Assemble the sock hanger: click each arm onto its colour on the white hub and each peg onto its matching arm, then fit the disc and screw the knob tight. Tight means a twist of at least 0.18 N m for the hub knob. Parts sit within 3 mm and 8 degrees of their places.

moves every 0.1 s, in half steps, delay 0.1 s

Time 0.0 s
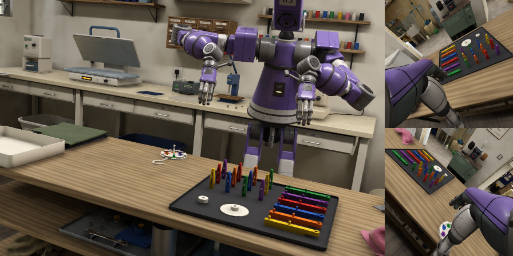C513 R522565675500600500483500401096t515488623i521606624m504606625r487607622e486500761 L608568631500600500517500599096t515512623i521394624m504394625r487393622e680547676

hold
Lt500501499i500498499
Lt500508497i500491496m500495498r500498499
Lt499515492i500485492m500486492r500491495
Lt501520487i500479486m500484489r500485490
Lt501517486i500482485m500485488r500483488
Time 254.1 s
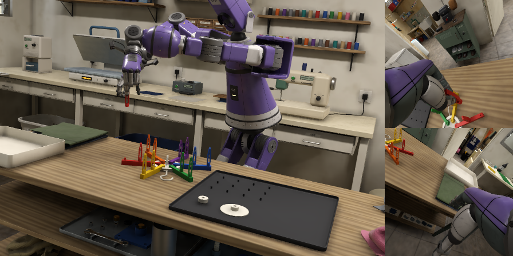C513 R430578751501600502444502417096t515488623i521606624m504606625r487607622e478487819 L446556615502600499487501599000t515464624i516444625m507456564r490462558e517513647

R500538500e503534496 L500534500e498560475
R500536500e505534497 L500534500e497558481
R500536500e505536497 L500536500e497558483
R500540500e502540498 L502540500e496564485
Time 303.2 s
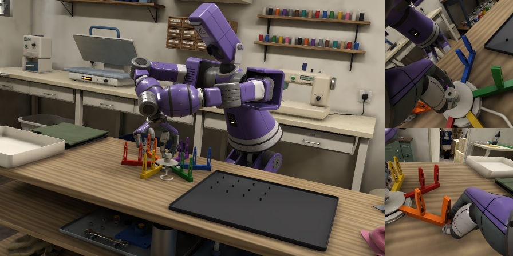C513 R463620652525589462416500445001t515534624i516558625m506544567r490536561e440545744 L486610618499600501434500425020t516471624i525435626m506437624r490457556e536550617

L502500498t501487497i498508498m500505499
Lt500501500i500499500m499500500
L500500498498496498500m500499500
L500500498498486498500t500501499i501498499m500499499
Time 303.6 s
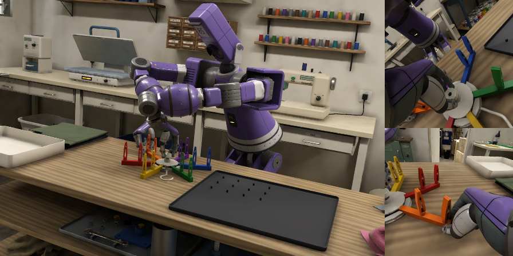C513 R463620652525589462416500445001t515534624i516558625m506544567r490536561e440545744 L486610618499600501434500425023t516473625i525434626m506436625r490457556e536550616

L502500500498474498500t501501500i500498500m500498500
L502500500500450498500t501504500i500496500m500496500e527496482
L500500500500428500500t500506500i499495500m500493500r500502504
L500498498500408500500i499497500m500495500r500503506
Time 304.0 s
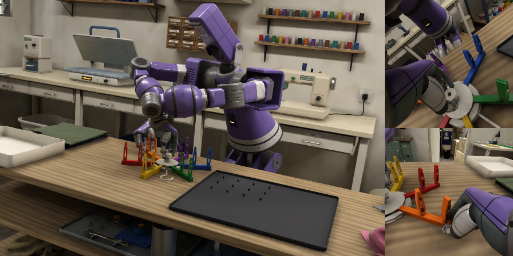C513 R463620652525589462416500445001t515534624i516558625m506544567r490536561e440545744 L486610618501600500458500409030t516476624i525430626m506432625r490457556e539550615

L502498500500396500500t499501500r500503507e594498461
L502500500500390502500r500501506
L500500500502390502500e610488472
L500500500502390502500
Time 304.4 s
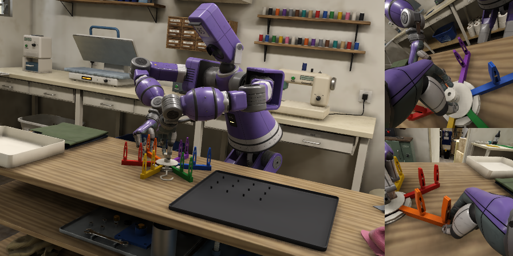C513 R463620652525589462416500445001t515534624i516558625m506544567r490536561e440545744 L486610618502600499532499405035t515478624i524428626m506428625r490460564e557549607

L500498502502394502500r500500501e593476490
L502498502502404502500e572462496
L502498502502418502500
L500498502500428502500
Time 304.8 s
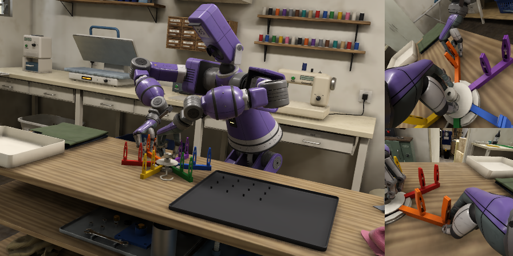C513 R463620652525589462416500445001t515534624i516558625m506544567r490536561e440545744 L487610618501600501588499452035t515478624i524428626m506428625r490460566e576544605

L500500502500432502500
L500500502500436500500e510486502
L500500502502438500500e511514498
L500500500500430500500e505532495
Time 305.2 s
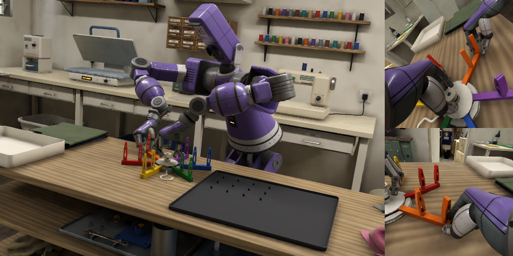C513 R463620652525589462416500445001t515534624i516558625m506544567r490536561e440545744 L486610618501600501600499500035t515478624i524428626m506428625r490460566e580538605

L500500498500420500500
L498498498498410502500
L496498499498400502500
L498500500500394500500e416498506
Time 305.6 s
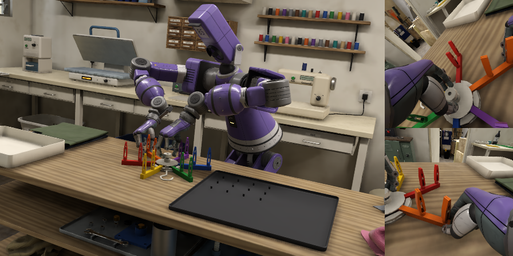C513 R463620652525589462416500445001t515534624i516558625m506544567r490536561e440545744 L487610618500600501582500558035t515478624i524428626m506428625r490460566e577543605

L498500502500392500500
L498500502498392500500e393502522
L500502500498390498500
L500500500498390498500e407510531
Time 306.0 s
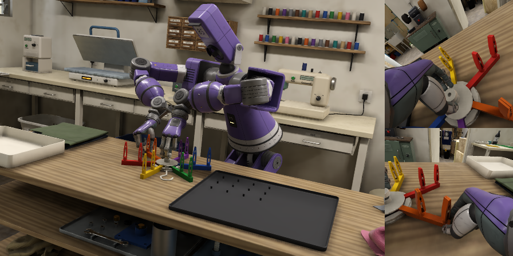C513 R463620652525589462416500445001t515534624i516558625m506544567r490536561e440545744 L486610618498600501515500599035t515478624i524428626m506428625r490460566e558543607

L502500502501402496500e419486535
L502500502501420496500e433464535
L500498502500442498500e452462528
L500500502500464500500e470472519
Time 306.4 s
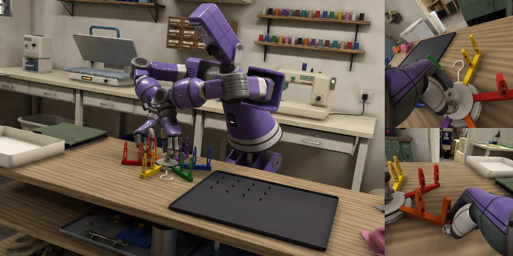C513 R463620652525589462416500445001t515534624i516558625m506544567r490536561e440545744 L486610618499600500451500587035t515478624i524428626m506428625r490460566e542541614

L500500500500484500500
hold
L500500500
L500498500500500500500
Lt500497500i500504500m501503500
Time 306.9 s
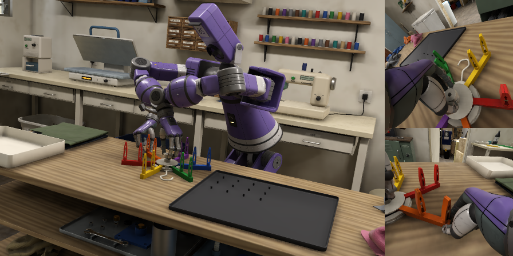C513 R463620652525589462416500445001t515534624i516558625m506544567r490536561e440545744 L486610618499600500441500581035t515478624i524428626m506428625r490460566e538537616

L498500500500500498500t500495500i500506500m501504500
L498500502i500506500m500504500
L498500502500502498500t500496500i500506500m500504500
Lt500496500i500506500m500504500
